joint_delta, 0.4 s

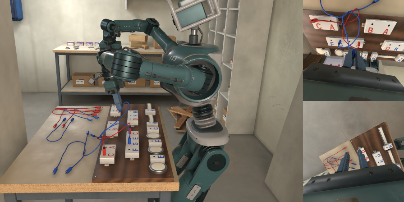R joints 138 54 -123 105 -71 104 -33, 405 -329 1138, -7 -25 -96, -97 25 0, 26. L joints 108 33 -100 112 -63 90 66, 345 105 1037, -25 4 -97, -16 -99 0, 11. Torso joints 411. Base. Camera 285 1222 1432, -6 -95 -31, -100 6 3

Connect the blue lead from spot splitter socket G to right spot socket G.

L437356508495598517528496 B500500500
